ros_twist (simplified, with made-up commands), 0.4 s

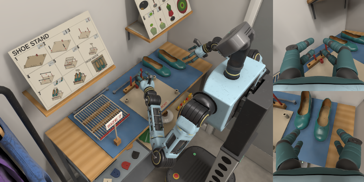R 452 -320 143, 68 18 -71, 26 -97 0, 93, tips 19 -55 131, 19 54 131, -19 54 131, -19 -54 131. L 517 71 208, 83 -54 -10, -55 -80 -23, 22, tips 18 19 131, 19 -19 131, -19 -18 131, -19 18 131. Base. Camera -184 836 1253, 46 -47 -75, -73 -68 -2

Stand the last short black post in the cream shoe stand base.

right_twist: {linear: {x: 0.000, y: 0.000, z: 0.000}, angular: {x: 0.00, y: 0.00, z: 0.00}}
right_gripper: {position: 0.093}
right_thumb: {thumb_x: 0.000, thumb_y: 0.000, thumb_z: 0.000}
right_index: {index_x: 0.000, index_y: 0.000, index_z: 0.000}
right_middle: {middle_x: 0.000, middle_y: 0.000, middle_z: 0.000}
right_ring: {ring_x: 0.000, ring_y: 0.000, ring_z: 0.000}
left_twist: {linear: {x: -0.009, y: -0.013, z: -0.022}, angular: {x: -0.18, y: 0.24, z: 0.00}}
left_gripper: {position: 0.022}
left_thumb: {thumb_x: 0.000, thumb_y: 0.000, thumb_z: 0.000}
left_index: {index_x: 0.000, index_y: 0.000, index_z: 0.000}
left_middle: {middle_x: 0.000, middle_y: 0.000, middle_z: 0.000}
left_ring: {ring_x: 0.000, ring_y: 0.000, ring_z: 0.000}
cmd_vel: {linear: {x: 0.000, y: 0.000}, angular: {z: 0.000}}
